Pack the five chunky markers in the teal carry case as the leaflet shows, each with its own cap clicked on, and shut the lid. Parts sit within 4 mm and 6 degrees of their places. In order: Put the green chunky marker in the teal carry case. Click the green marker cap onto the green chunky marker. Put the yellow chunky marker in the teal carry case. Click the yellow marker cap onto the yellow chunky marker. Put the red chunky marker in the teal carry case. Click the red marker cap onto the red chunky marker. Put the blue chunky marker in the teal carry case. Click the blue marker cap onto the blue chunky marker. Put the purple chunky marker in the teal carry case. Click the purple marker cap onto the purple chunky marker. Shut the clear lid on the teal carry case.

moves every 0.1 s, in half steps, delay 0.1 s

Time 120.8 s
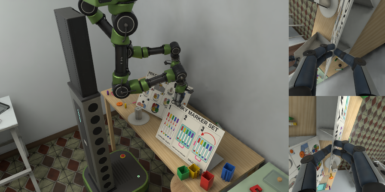C534 R545725556484596478442473423000t500484643i512501643m488496641e460680539 L544726636480587456543549576000t500500641i512488645m488484647e462665638

E360516
E368515
E391512
E426508
hold
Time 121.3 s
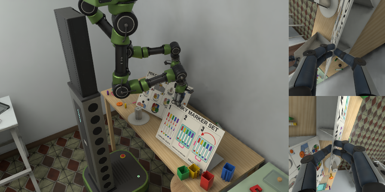C534 R546725556484596478442473423000t500484643i512501643m488496641e460680539 L544726636480587456543549576000t500500641i512488645m488484647e462665638

hold
hold
hold
hold
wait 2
E510503
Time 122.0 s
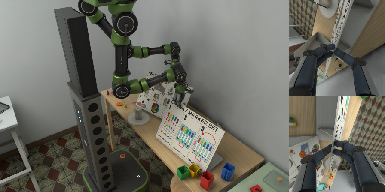C534 R546725556484596478442473423000t500484643i512501643m488496641e460680539 L544726636480587456543549576000t500501641i512488645m488484647e462665638

E534508
E568515
E599521
Ri500483490 E617525
E617525
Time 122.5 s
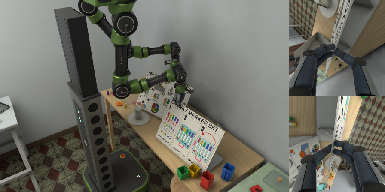C534 R546725556484596478442473423000t500484643i512501643m488496641e460680539 L544726636480587456543549576000t500501641i512488645m488484647e462665638

E598521
E564514
hold
hold
hold
